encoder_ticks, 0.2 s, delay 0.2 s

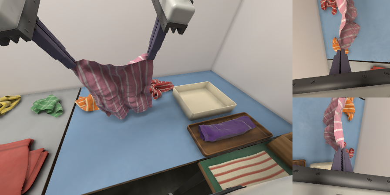R joints 132 38 -96 99 108 -85 -26, 489 -130 311, 42 14 -90, 91 -5 42, 2. L joints 138 35 -104 98 -68 80 -30, 494 116 310, 42 -15 -90, -91 -1 -42, 2. Torso joints 223. Base. Head -15 42. Camera 151 -22 439, 72 -19 -67, -26 -97 0
3554,2482,954,3180,3276,1075,1747,2,3613,2450,868,3164,1277,2957,1709,2,223,0,0,2048,1876,2525

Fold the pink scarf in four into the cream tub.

3554,2483,955,3175,3275,1073,1741,0,3611,2452,868,3158,1275,2960,1701,0,223,0,0,2048,1876,2525
